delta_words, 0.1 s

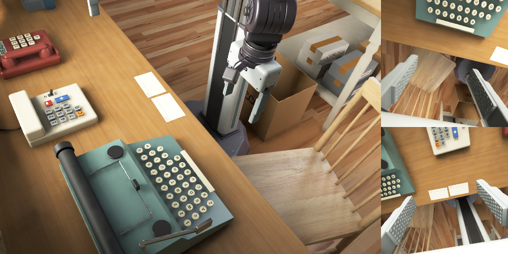R -234 431 775, 0 100 0, -54 0 84, 104. L 152 518 520, -4 100 -1, -54 -1 84, 86. Camera 1598, 5 76 65, 100 -7 0

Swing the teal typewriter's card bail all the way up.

R right 0 tipaway 0 L left 23 down 13 near 11 tipnear 2 cw 1 tipleft 8 close 40
